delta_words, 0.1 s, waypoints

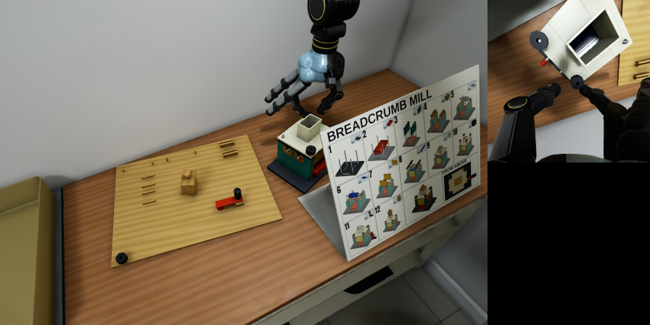R 159 507 656, -6 100 0, -100 -6 -1, 34, tips 0 -27 176, 30 125 157, 0 31 179, -30 124 157. Base. Camera 653, -6 74 67, 100 8 0

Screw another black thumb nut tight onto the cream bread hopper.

R right 5 down 1 away 10 tipaway 1 close 5t500500500i500500500m500493497r500500501 B500500500
